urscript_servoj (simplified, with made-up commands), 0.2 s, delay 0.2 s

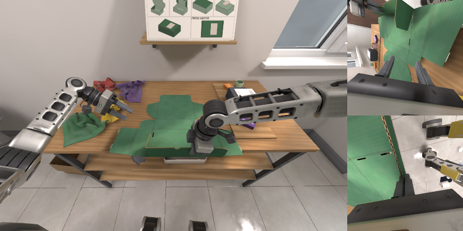R joints 89 30 -112 115 81 -60 -8, 346 -53 90, -2 17 -98, -100 -7 1, 3. L joints 35 39 -19 72 94 -94 10, 486 245 129, -1 -77 -64, -2 64 -77, 55. Torso joints 436. Base. Head 4 47. Camera 119 6 529, 68 5 -73, 7 -100 0
right: servoj([1.5506, 0.5312, -1.9548, 2.0099, 1.4128, -1.0515, -0.1383])
right: rq_move(249)
left: servoj([0.6159, 0.6884, -0.3388, 1.2643, 1.6399, -1.6441, 0.1832])
left: rq_move(127)
set_torso([0.436])
set_base([0.000, 0.000, 0.0000])
set_head([0.0693, 0.8201])

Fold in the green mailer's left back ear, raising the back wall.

right: servoj([1.6764, 0.5801, -1.8888, 2.1903, 1.3603, -1.1316, -0.0003])
right: rq_move(255)
left: servoj([0.7535, 0.5478, -0.2833, 0.6592, 1.7307, -1.6545, -0.0403])
set_base([0.000, 0.000, -0.0002])
set_head([0.0700, 0.8180])
